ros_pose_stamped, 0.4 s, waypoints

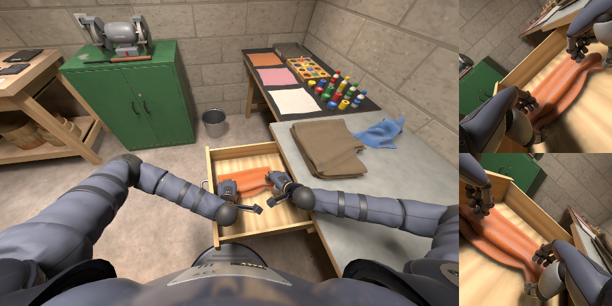R 430 -190 713, 15 4 -99, 95 27 15, 44, tips 15 17 124, 21 76 125, 4 77 126, -13 77 122, -28 78 110. L 391 -10 713, 15 -1 -99, -99 3 -15, 45, tips 15 -16 125, 21 -77 126, 4 -76 125, -13 -77 122, -28 -78 109. Base. Head 0 53. Camera 124 0 1366, 61 0 -80, 0 -100 0
right_pose: {position: {x: 0.4304, y: -0.1899, z: 0.7133}, orientation: {x: 0.600, y: 0.796, z: 0.060, w: 0.047}}
right_gripper: {position: 0.0442}
right_thumb: {thumb_x: 0.0150, thumb_y: 0.0173, thumb_z: 0.1242}
right_index: {index_x: 0.0209, index_y: 0.0762, index_z: 0.1254}
right_middle: {middle_x: 0.0042, middle_y: 0.0767, middle_z: 0.1256}
right_ring: {ring_x: -0.0128, ring_y: 0.0771, ring_z: 0.1218}
right_little: {little_x: -0.0278, little_y: 0.0785, little_z: 0.1097}
left_pose: {position: {x: 0.3910, y: -0.0095, z: 0.7132}, orientation: {x: -0.693, y: 0.717, z: -0.056, w: 0.050}}
left_gripper: {position: 0.0452}
left_thumb: {thumb_x: 0.0151, thumb_y: -0.0163, thumb_z: 0.1248}
left_index: {index_x: 0.0211, index_y: -0.0766, index_z: 0.1256}
left_middle: {middle_x: 0.0040, middle_y: -0.0764, middle_z: 0.1253}
left_ring: {ring_x: -0.0129, ring_y: -0.0770, ring_z: 0.1217}
left_little: {little_x: -0.0276, little_y: -0.0779, little_z: 0.1092}
base: {forward: 0.0000, left: 0.0000, turn_left: 0.000}
head: {pan: 0.000, tilt: 0.919}

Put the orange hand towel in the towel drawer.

right_pose: {position: {x: 0.4776, y: -0.1812, z: 0.7280}, orientation: {x: 0.600, y: 0.799, z: 0.029, w: 0.022}}
right_gripper: {position: 0.0302}
right_thumb: {thumb_x: 0.0156, thumb_y: 0.0253, thumb_z: 0.1232}
right_index: {index_x: 0.0209, index_y: 0.0707, index_z: 0.1249}
right_middle: {middle_x: 0.0042, middle_y: 0.0725, middle_z: 0.1251}
right_ring: {ring_x: -0.0128, ring_y: 0.0732, ring_z: 0.1217}
right_little: {little_x: -0.0278, little_y: 0.0748, little_z: 0.1096}
left_pose: {position: {x: 0.4399, y: -0.0010, z: 0.7276}, orientation: {x: -0.696, y: 0.717, z: -0.024, w: 0.023}}
left_gripper: {position: 0.0365}
left_thumb: {thumb_x: 0.0149, thumb_y: -0.0218, thumb_z: 0.1244}
left_index: {index_x: 0.0211, index_y: -0.0727, index_z: 0.1251}
left_middle: {middle_x: 0.0040, middle_y: -0.0745, middle_z: 0.1254}
left_ring: {ring_x: -0.0129, ring_y: -0.0737, ring_z: 0.1217}
left_little: {little_x: -0.0276, little_y: -0.0753, little_z: 0.1092}
base: {forward: 0.0000, left: 0.0000, turn_left: 0.001}
head: {pan: -0.001, tilt: 0.919}
